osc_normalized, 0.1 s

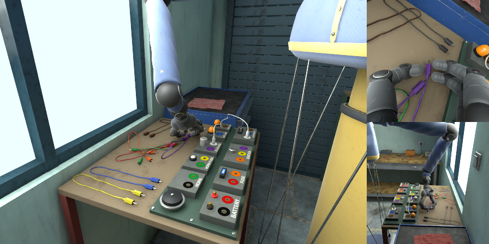R 475 -387 18, -24 -66 -72, -97 7 25, 18, tips 0 -21 158, 15 19 160, -15 19 160. Base. Camera 600 581 453, -10 -93 -36, -99 10 1

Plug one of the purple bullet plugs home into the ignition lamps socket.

[-0.004, -0.005, -0.015, 0.000, 0.000, 0.000, 0.76, 0.000, 0.000, 0.000, 0.000, 0.000, 0.000, 0.000, 0.000, 0.000, 0.000, 0.000, 0.000]
